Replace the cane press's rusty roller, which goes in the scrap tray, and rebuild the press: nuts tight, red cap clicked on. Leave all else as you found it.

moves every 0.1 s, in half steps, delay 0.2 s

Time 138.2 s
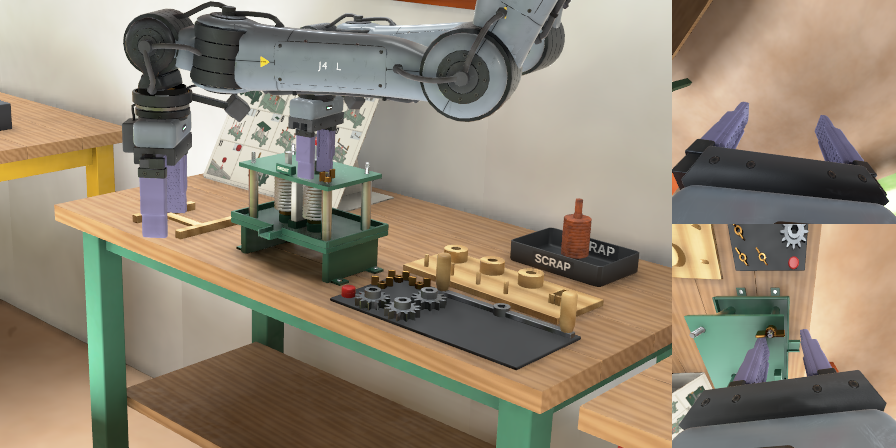C517 R495621713499600500444500417046e572556667 L451601576500600500492500400094e538548549

R495500459
R471500470
R453500490
R439500519
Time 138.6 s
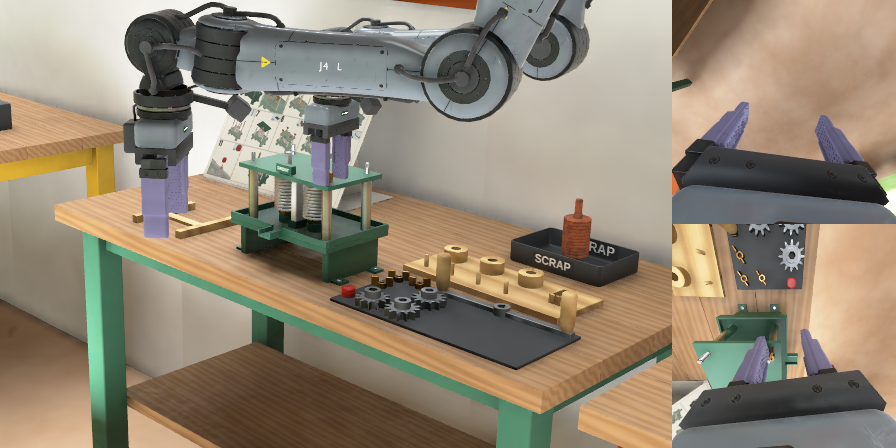C517 R500622705500600501444500417047e580556663 L451601576500600500492500400094e538548549

R447498540
R471496548
R507500540
R531500529
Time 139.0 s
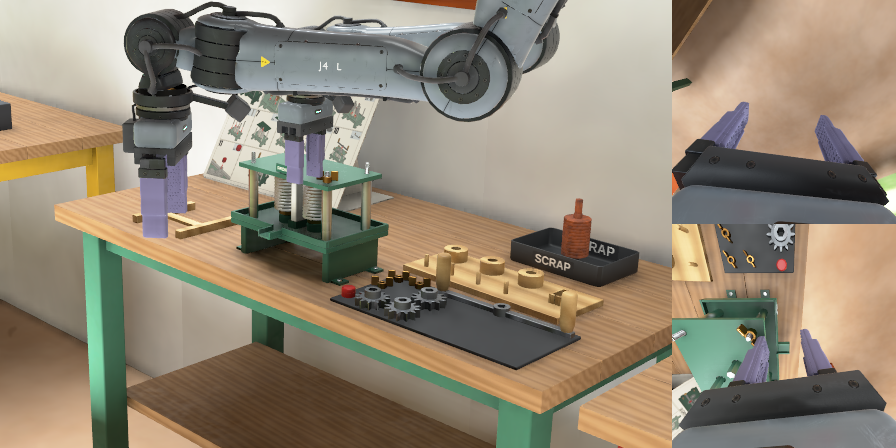C517 R489621709500600500444500417046e570555667 L451601575500600500492500400094e538548549

R547500510
R560502483
R553504460
R530504450
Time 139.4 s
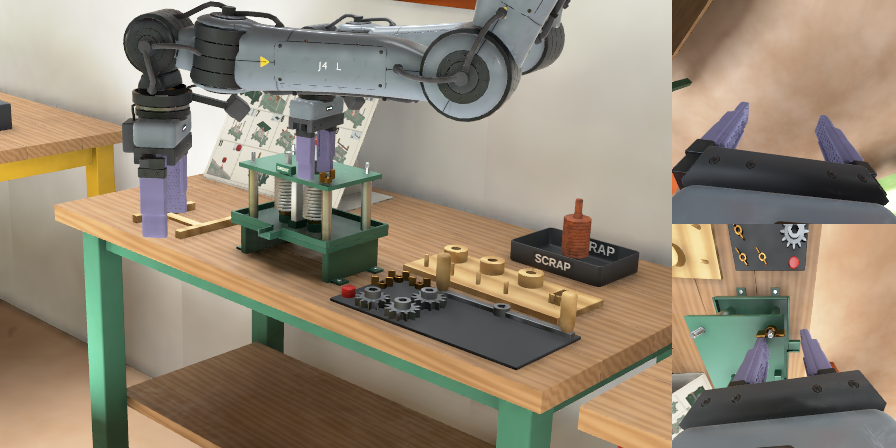C517 R495621714499600500444500417046e572556667 L451601576500600500492500400094e538548549

R495500459
R472500472
R453500490
R438500518
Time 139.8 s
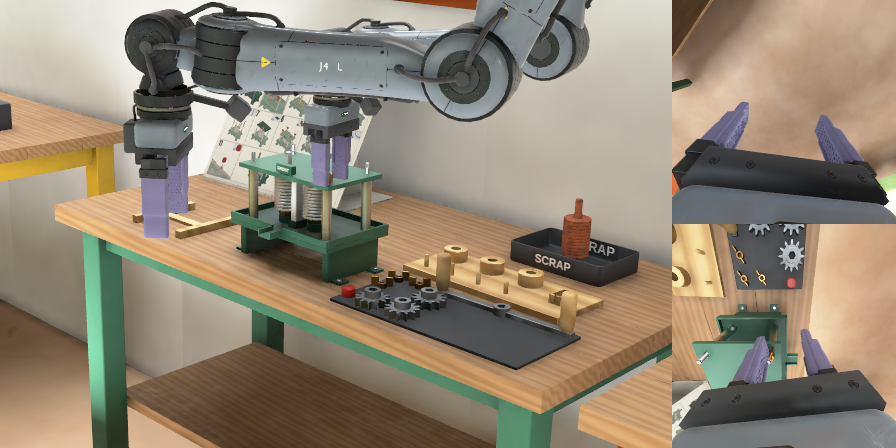C517 R500622705500600501444500417047e580556663 L452601576500600500492500400094e538548549

R447498540
R474496549
R509500539
R529502530
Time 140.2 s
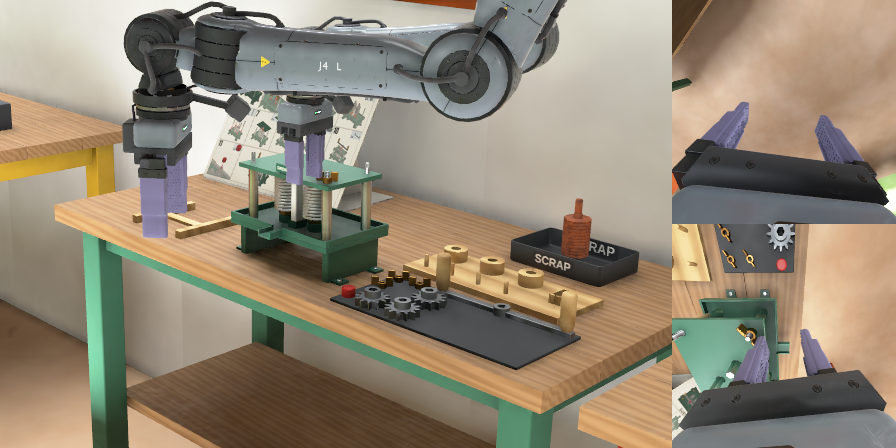C517 R489622710500600500444500417046e570555667 L451601575500600500492500400094e538548549

R545502510
R560502483
R555502464
R532502462
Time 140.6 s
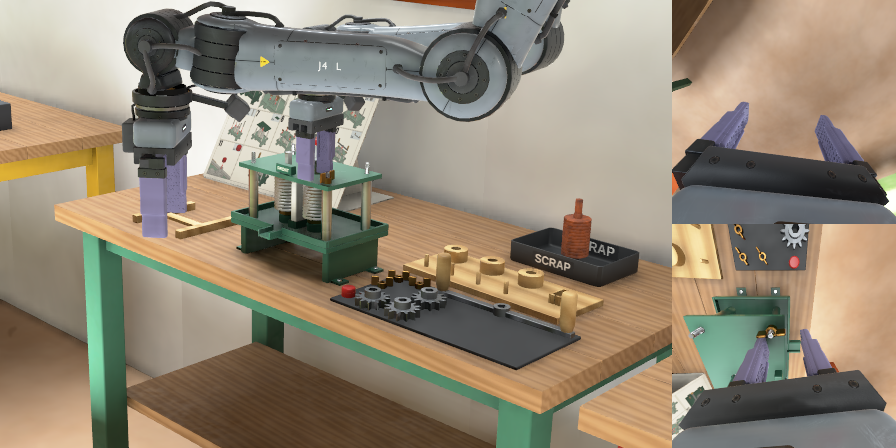C517 R495622714499600500444500417046e572556668 L451601576500600500492500400094e538548549

R505500474
R499500487
R497500503
R490500525
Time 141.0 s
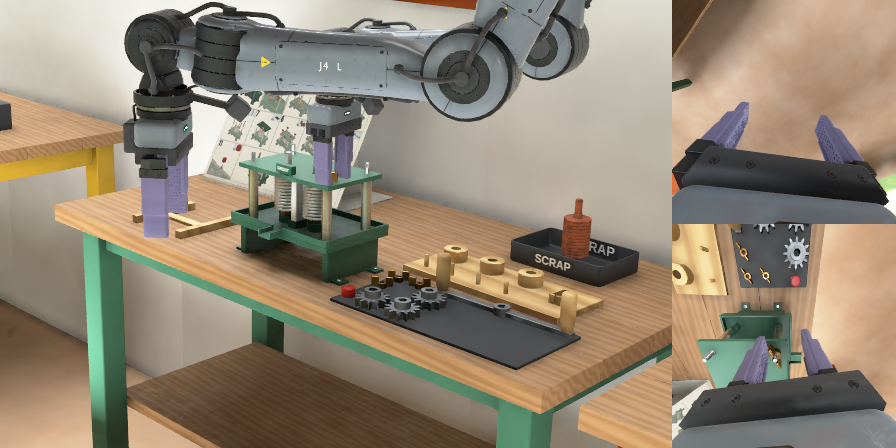C517 R502622708500600501444501417047e580556663 L451601576500600500492500400094e538548549

R487504539498512501488
R490512534500532500500
R493514516500534500460
R498508505500518500460
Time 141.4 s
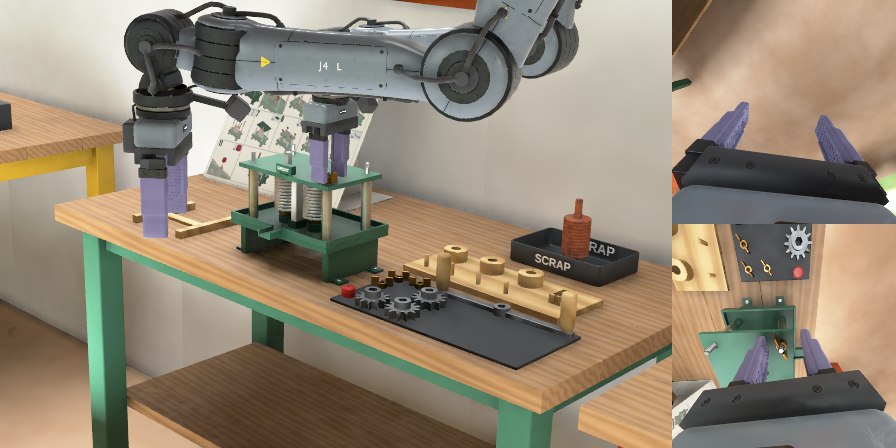C517 R500623714500600500438500421046e576556665 L451601576500600500492500400094e538548549

R498502501500504500460
R500498500500500500473
hold
hold
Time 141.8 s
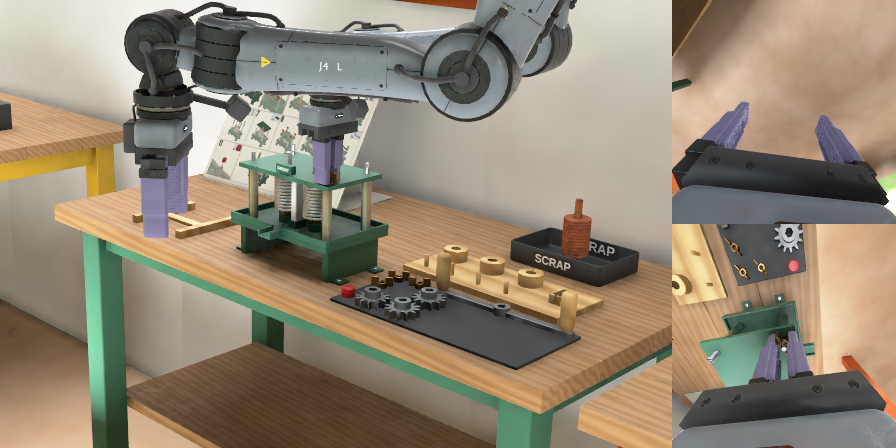C517 R499624715500600500429500429015e574556666 L451601575500600500492500400094e538548549

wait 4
R500498500500512500500
R500498500500528500500
R500498500500544500500
R500498500500552500500
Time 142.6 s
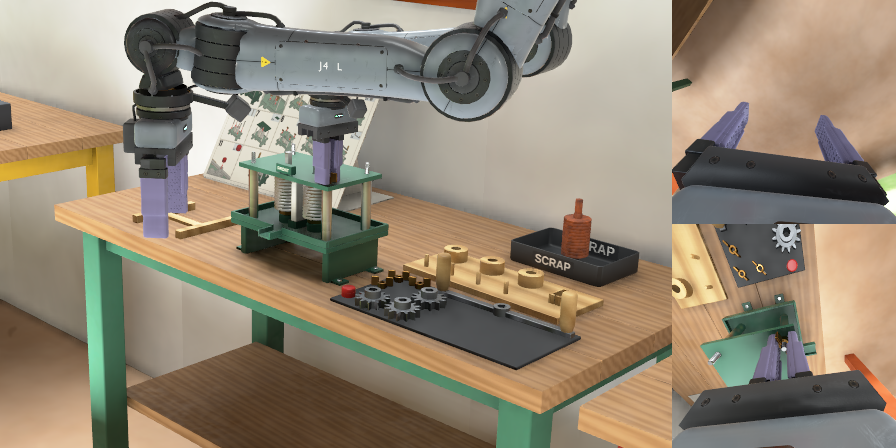C517 R499624715500600500425500434014e574556666 L451601575500600500492500400094e538548549

R500498500500542500500
R500498500500528500500
R500498500500516500500
hold
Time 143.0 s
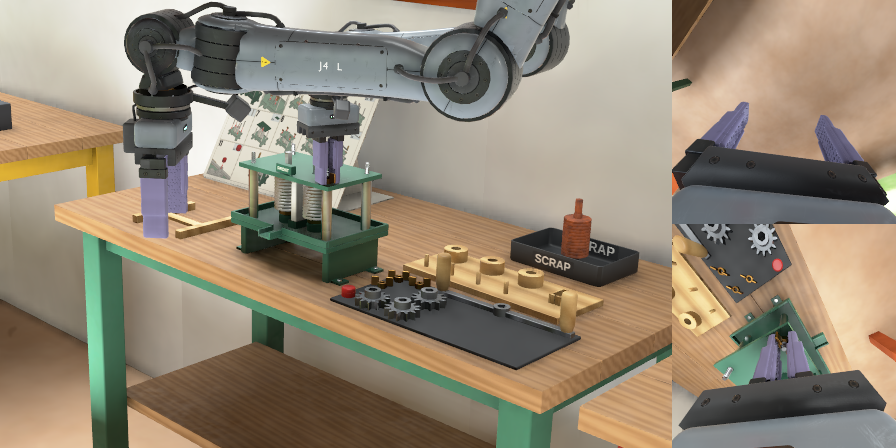C517 R499624715500600500409500459014e573556665 L451601575500600500492500400094e538548549

hold
R500498500500504500518
hold
hold
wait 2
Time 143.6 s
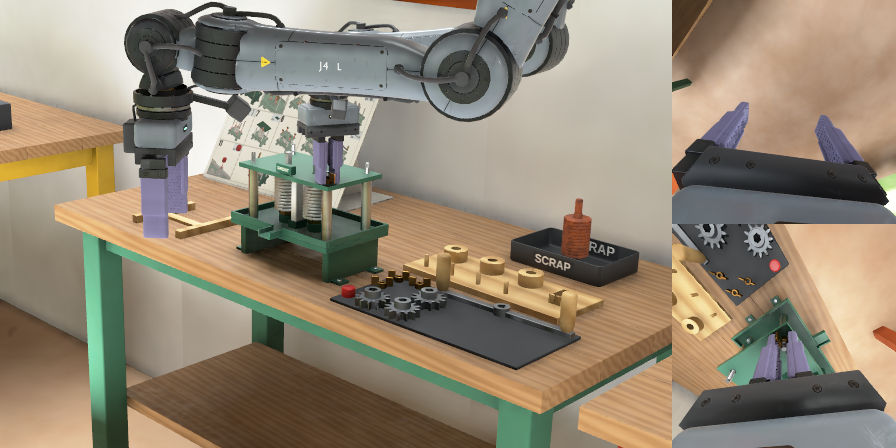C517 R499624715500600500407500463014e573556665 L451601575500600500492500400094e538548549

hold
hold
hold
hold
hold
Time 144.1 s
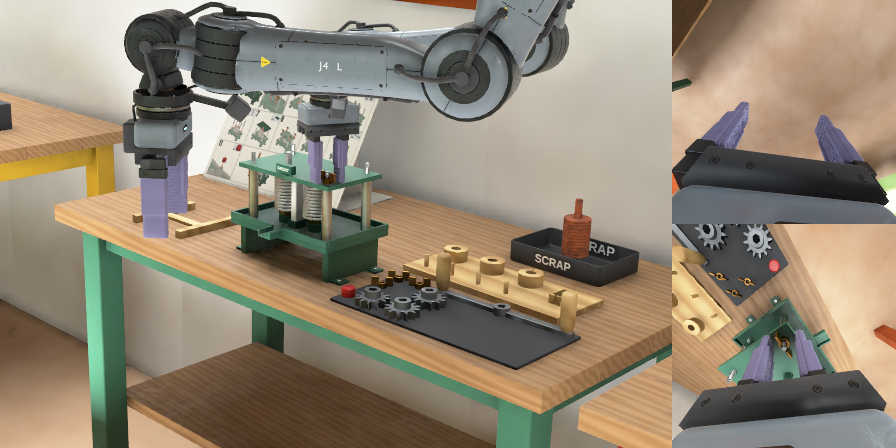C517 R499624715500600500407500464032e573556665 L451601575500600500492500400094e538548549

R500484500500498500500
R506466498500492500500
R528460495500468500500
R554470490500442500500
R572510487500426500500
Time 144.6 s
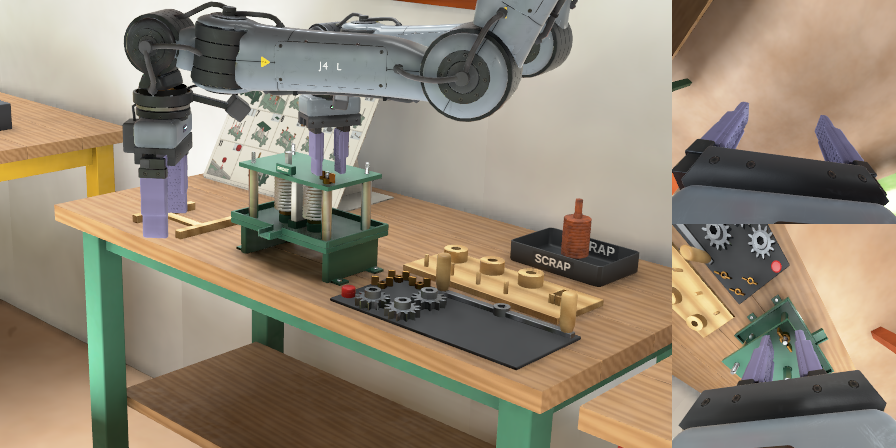C517 R500619715500600500409500458032e574556665 L451601575500600500492500400094e538548549

R579554487500424500500
R579584487500450500500
R575598488500482500500
R567598489500496500500
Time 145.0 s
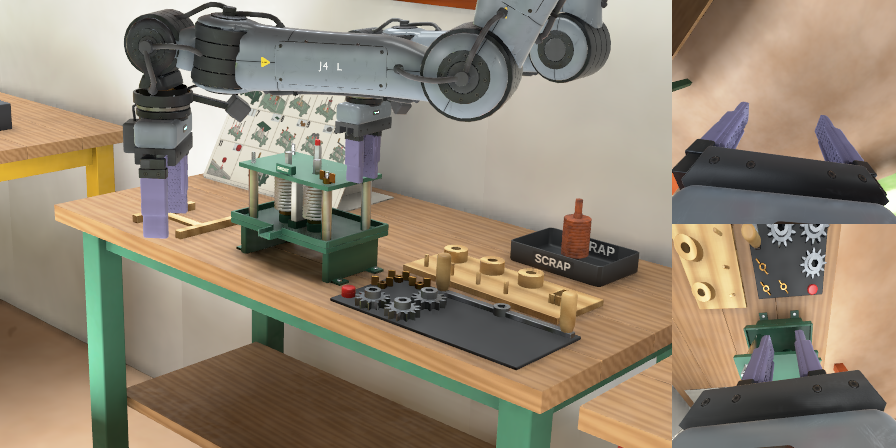C517 R516625712500600500442500419032e586556659 L451601575500600500492500400094e538548549

R558588490
R536564494
R518542497
R504520500
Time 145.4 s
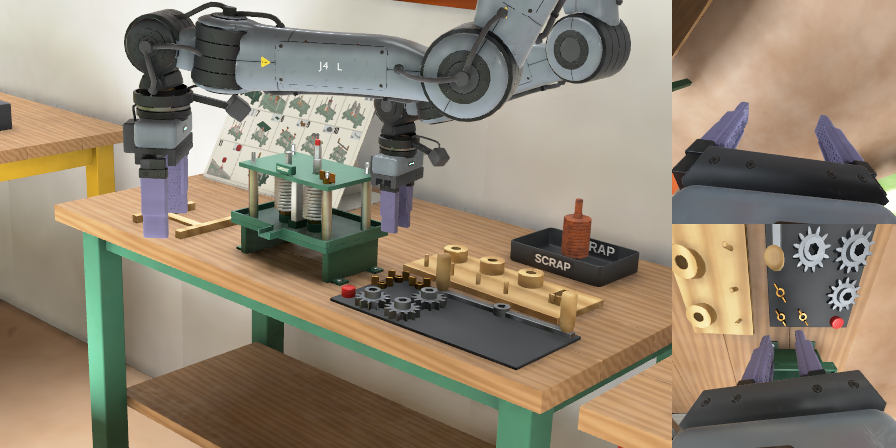C517 R530645710500600500445500416032e592556653 L451601575500600500492500400094e538548549

hold
hold
hold
R500500500
R500510500e501510504 L500510500e500510500
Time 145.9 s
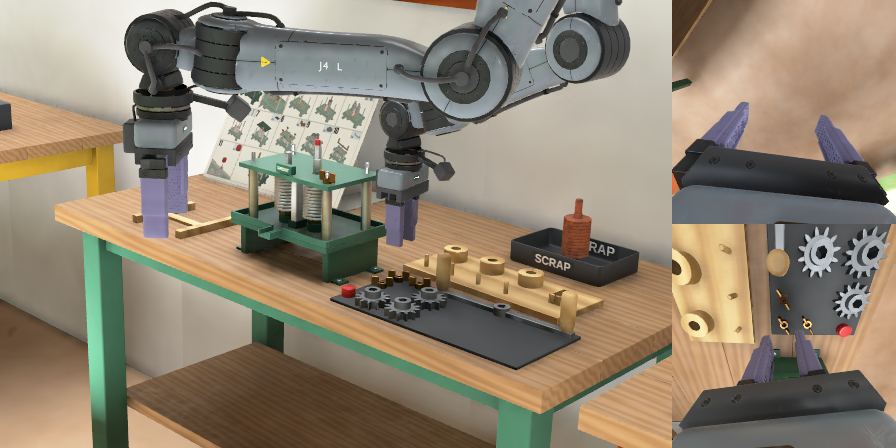C517 R531649710500600500445500416032e592556654 L451601575500600500492500400094e538548549

R498526501e501526504 L500526500e500526500
R500538500e500538500 L500538500e500538500
R500538500e499542498 L500540500e500542500
R500530500e502534499 L500530500e500534500
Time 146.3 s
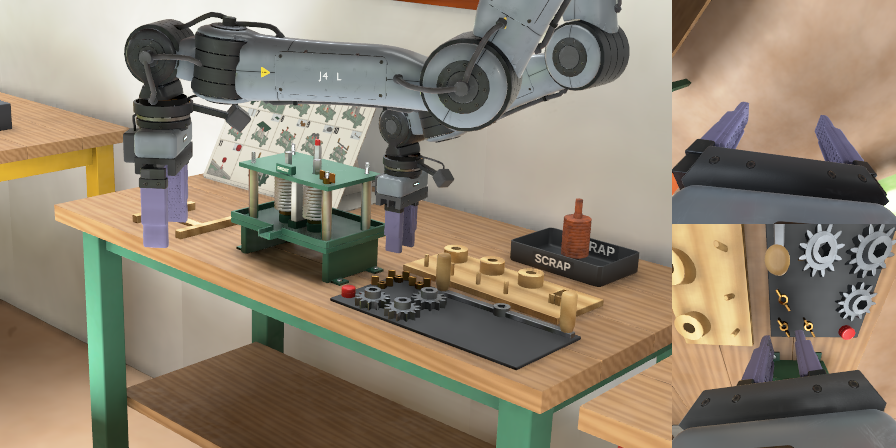C517 R531653710500600500445500416032e592558654 L451605575500600500492500400094e538551549

R500516500e502518499 L500514500e500518500
R500504500
hold
L500502500
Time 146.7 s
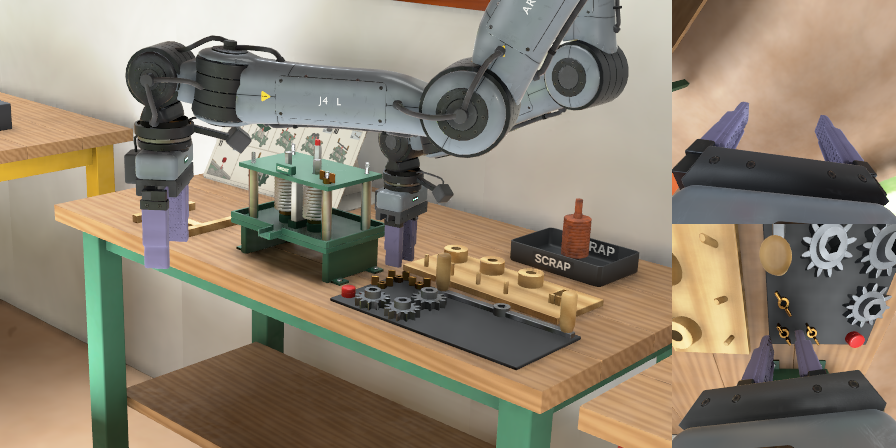C517 R531658710500600500445500416032e592565654 L451611575500600500492500400094e538558549

hold
hold
R500514500
R500530500
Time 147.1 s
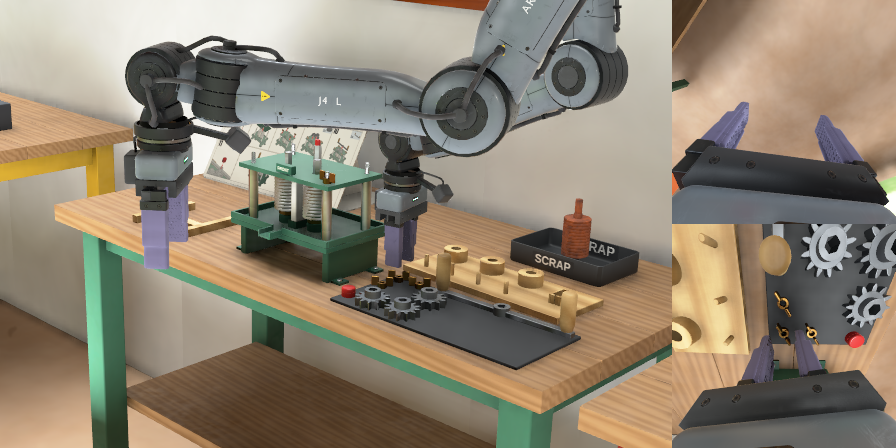C517 R531658710500600500445500416032e592565654 L451611575500600500492500400094e538558549

R500536500
R500534500500500500468
R501522502
hold
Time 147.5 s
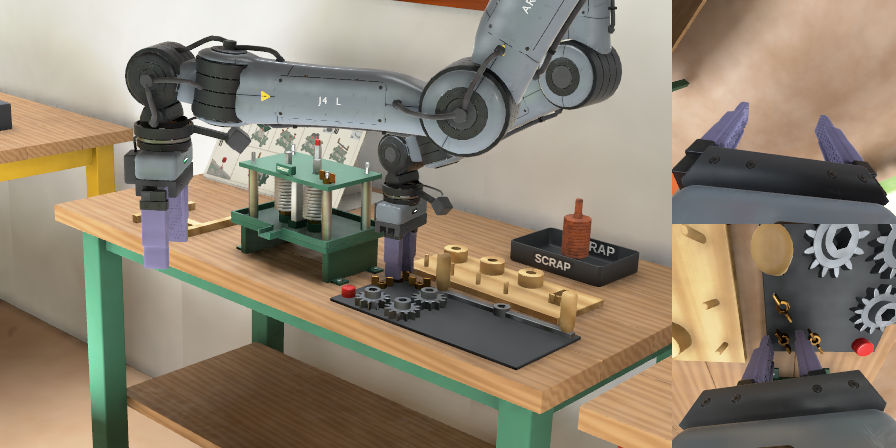C517 R531664710500600500445500416032e590566656 L451611575500600500492500400094e538558549

hold
hold
hold
hold
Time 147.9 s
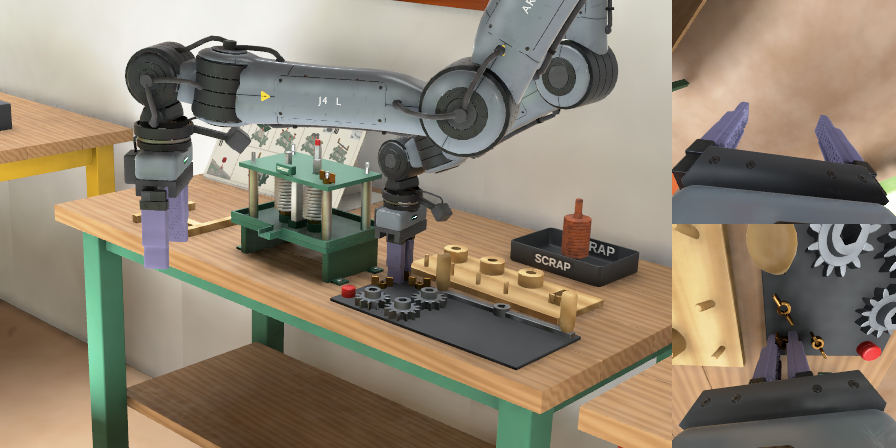C517 R531667710500600500445500416014e589566657 L451611575500600500492500400094e538558549

hold
R500482500500502500500
R497460503500504500500
R490434513500510500500
R481410522500518500500
R473396530500524500500
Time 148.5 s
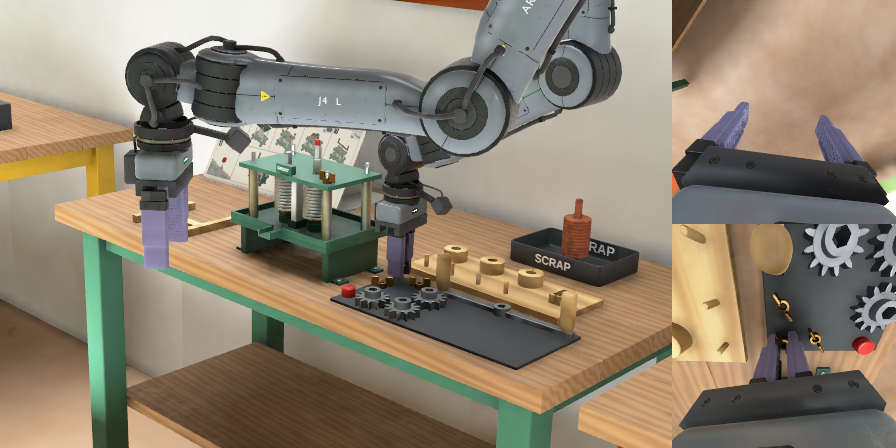C517 R531662710500600500444500417014e591566655 L451611575500600500492500400094e538558549

R470392533499526498500
R469388536499528498500
R468388538500532500500
R459400548500540500500
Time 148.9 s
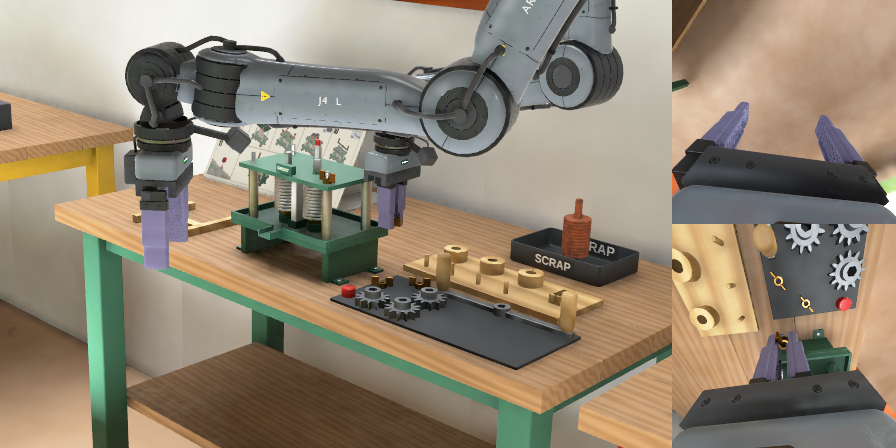C517 R527644715500600500433500426014e590566654 L451611575500600500492500400094e538558549

R447414561500550500500
R435436575500558500500
R427456584498562501500
R424468587500542500500
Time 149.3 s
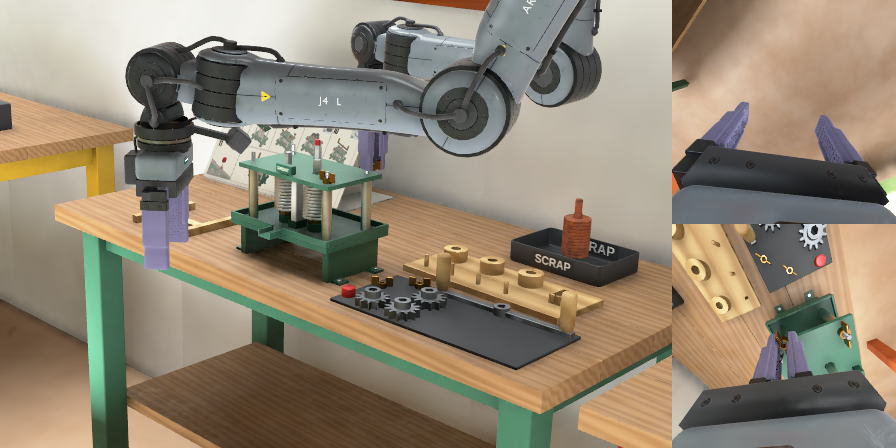C517 R517618726500600501412500452014e583566664 L451611575500600500492500400094e538558549

R423474590500520500500
R424492592
R423508590
R429518581
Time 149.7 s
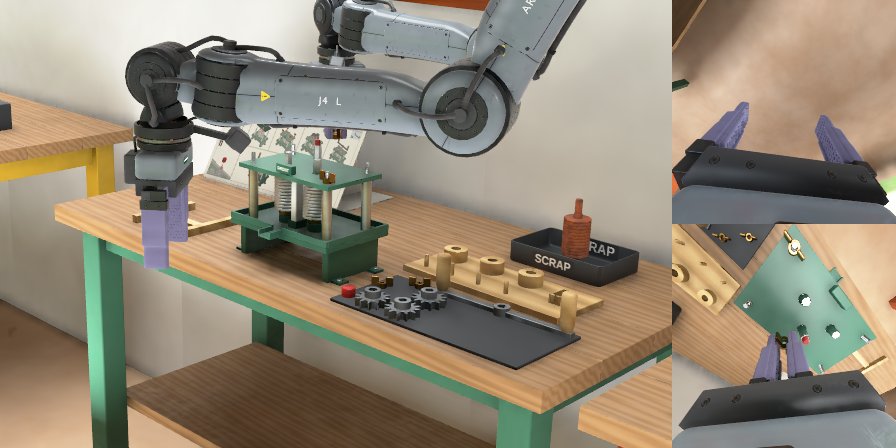C517 R500611745500600499402500483014e564561683 L451611575500600500492500400094e538558549

R438524571
R462528545
R483528517
R496522501
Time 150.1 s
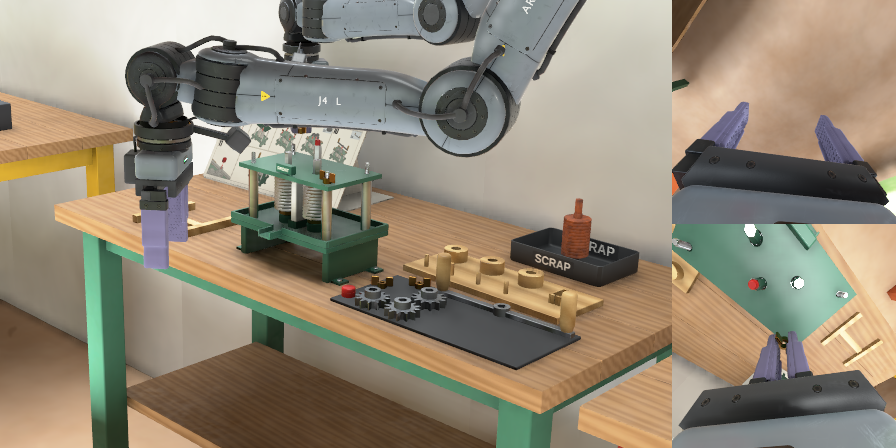C517 R485614764501600499401500483014e545547698 L451611575500600500492500400094e538558549

hold
hold
hold
hold
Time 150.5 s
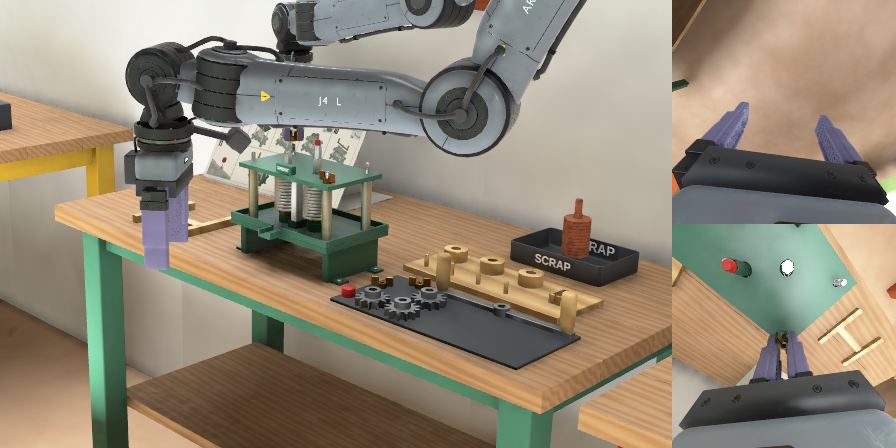C517 R483618766500600500401500483014e542544701 L451611575500600500492500400094e538558549

hold
R502504499
R502508499500502500500
R502516499
R500522500
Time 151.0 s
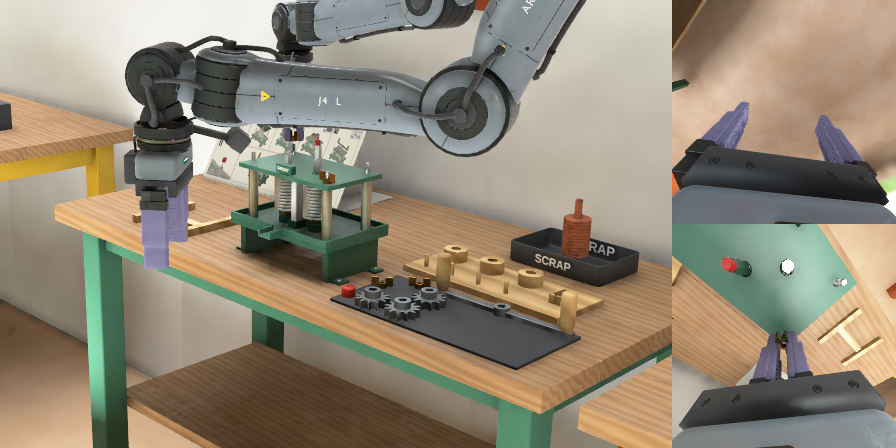C517 R483618766500600500401500483014e542544700 L451611575500600500492500400094e538558549

R500520500
R500514500
R501508502
hold
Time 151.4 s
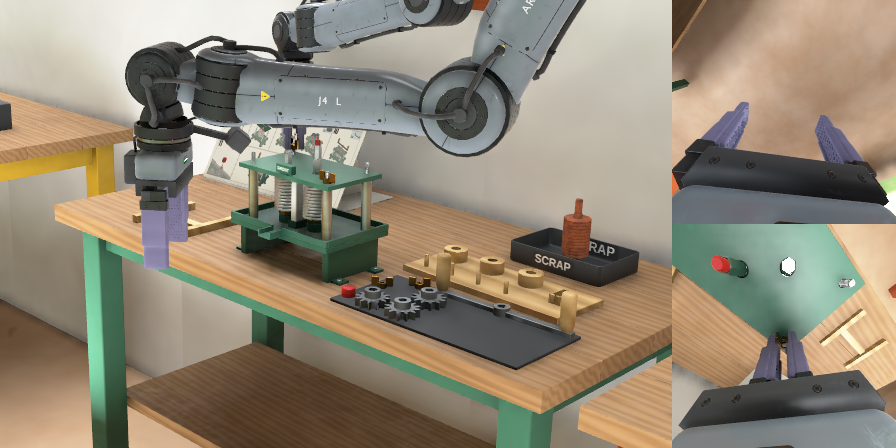C517 R483622766500600500401500484014e541543701 L451611575500600500492500400094e538558549

hold
R500502500500500500532
hold
hold
hold
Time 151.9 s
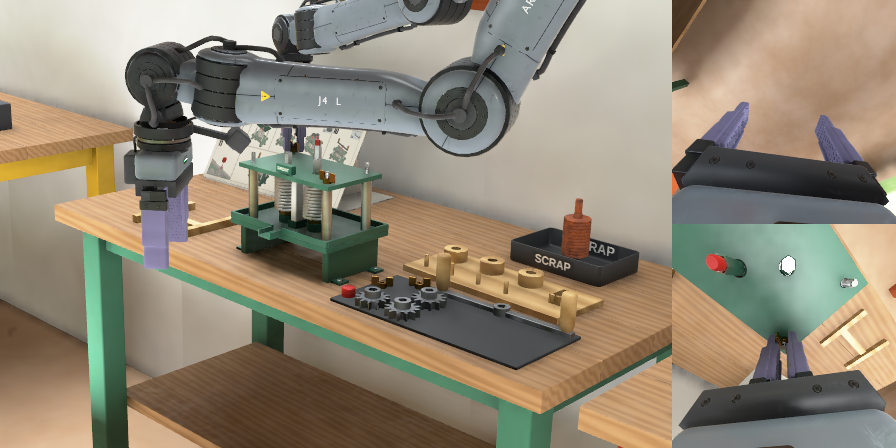C517 R483623766500600500401500484014e541543701 L451611575500600500492500400094e538558549

hold
hold
R501498504
R509490518
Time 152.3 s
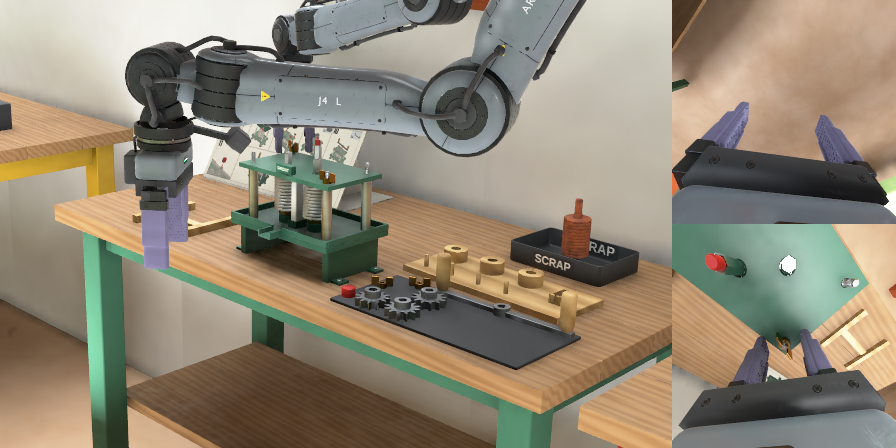C517 R483623766500600500401500484046e541543701 L451611575500600500492500400094e538558549

R517482532
R525488537
R531498529
R536500510
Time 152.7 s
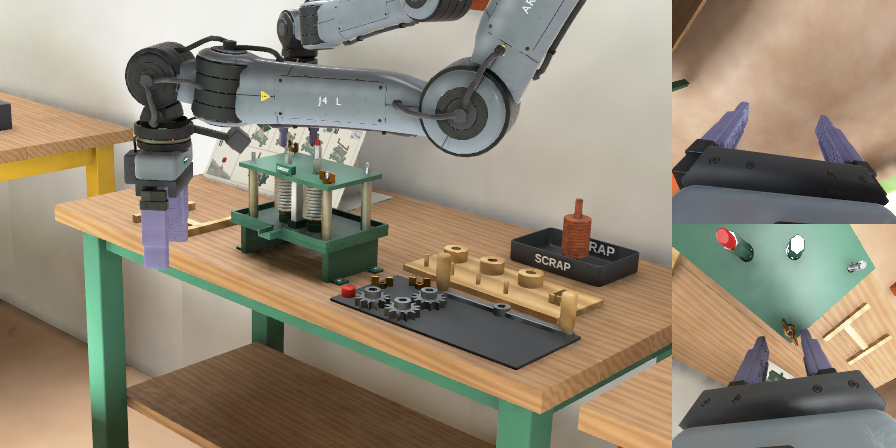C517 R485621771500600500401500484046e541542704 L451611575500600500492500400094e538558549

R541500489
R535502458
R518504435
R495506438
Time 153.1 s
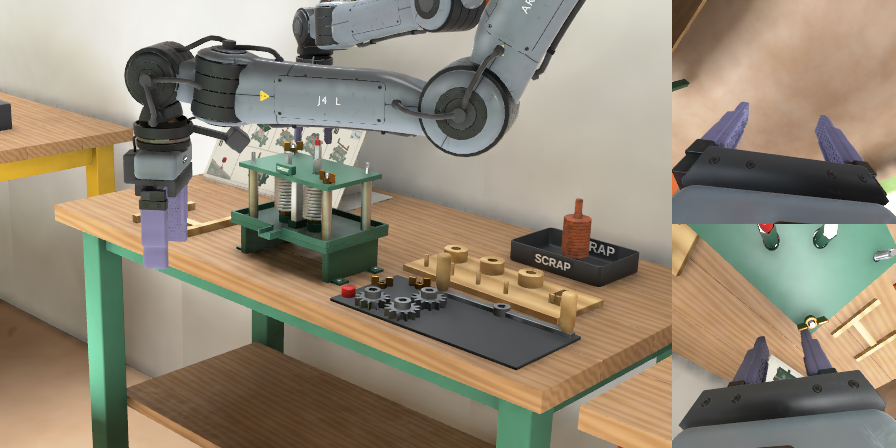C517 R493620771499600500401499484046e546546702 L451611576500600500492500400094e538558549

R473504459
R461500489
R459500511
R466500539
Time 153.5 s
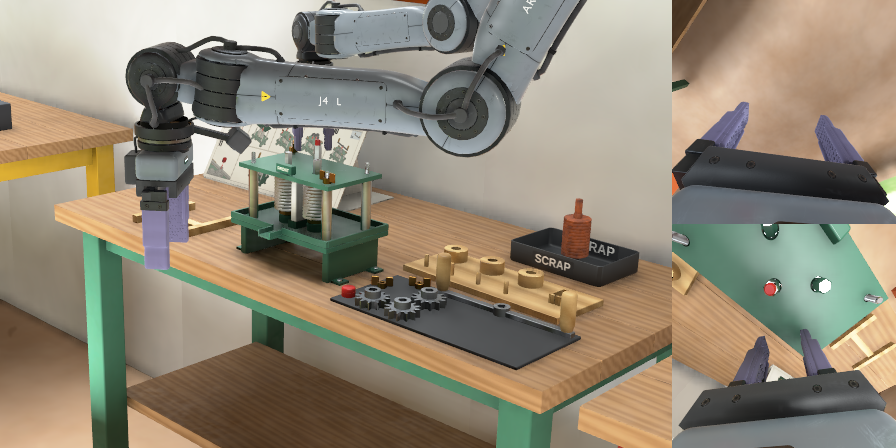C517 R491621761500600500401500484045e550552694 L451611576500600500492500400094e538558549

R479500562
R503498563
R526496539
R539502506
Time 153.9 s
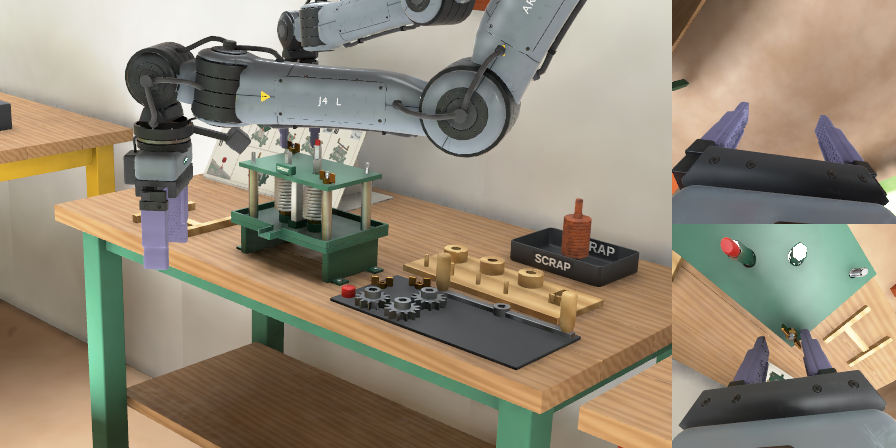C517 R485621770500600500401500484046e542543702 L451611575500600500492500400094e538558549

R542504486
R533504457
R518504435
R495504438
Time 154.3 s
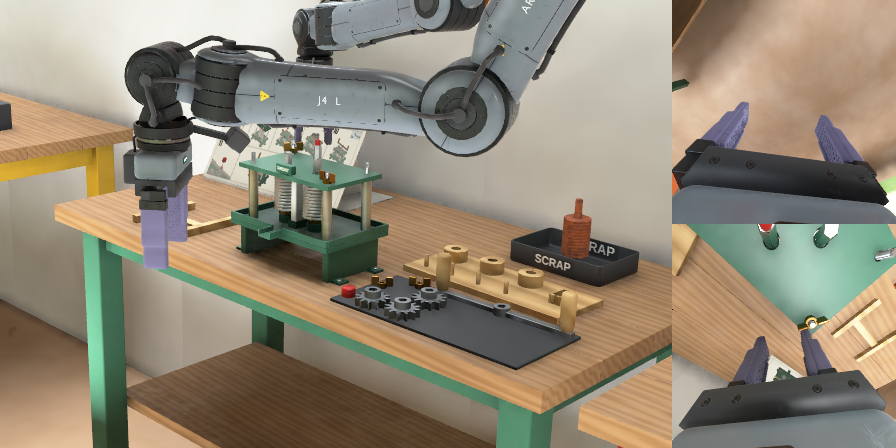C517 R493621771499600500401499484046e546545703 L451611576500600500492500400094e538558549

R475502458
R461498489
R459500510
R466500539
